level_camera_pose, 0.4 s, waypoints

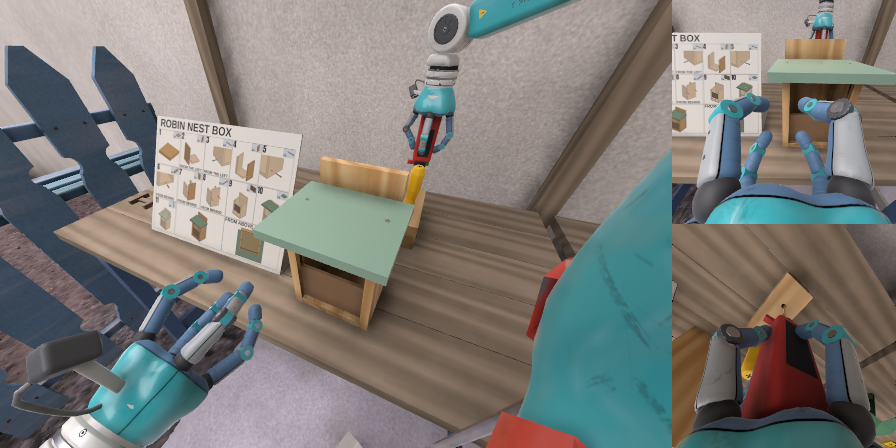R 214 188 543, 0 100 0, 89 0 -46, 35, tips 0 -25 122, 26 0 122, 0 24 122, -23 0 122. L -121 232 155, 39 0 92, 65 -71 -27, 46, tips 0 30 123, 30 0 123, 0 -29 123, -29 0 123. Base. Head -42 38. Camera 1250, 0 62 79, 100 0 0
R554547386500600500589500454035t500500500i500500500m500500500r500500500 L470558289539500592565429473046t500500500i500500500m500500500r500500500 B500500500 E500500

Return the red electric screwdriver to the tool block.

R554552386500600500589500454021t500538470i451500451m500452451r547500451 Lm500499500r499500500
